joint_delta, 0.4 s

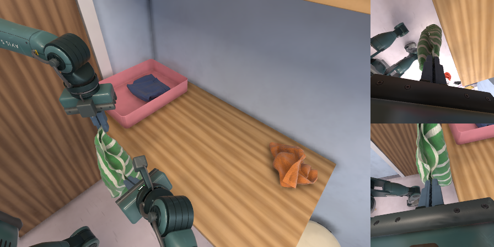R joints 85 62 -82 122 -59 47 -43, 384 -73 996, 2 81 -58, 100 0 5, 2. L joints 136 24 -114 98 -49 80 115, 414 68 1077, 2 -5 -100, 79 -61 5, 3. Torso joints 331. Base. Camera 303 -340 1475, 50 47 -72, 70 -72 2

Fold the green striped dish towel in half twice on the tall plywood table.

R549497511485490563532499 L530510465533508456671497 B500500500
